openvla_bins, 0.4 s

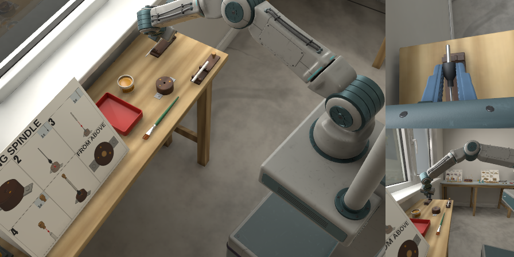R -96 -342 1712, 19 -3 98, 84 52 -14, 17. Base. Camera 1276, -1 -56 -83

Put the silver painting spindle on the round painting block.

128 120 116 128 128 128 0 128 128 128
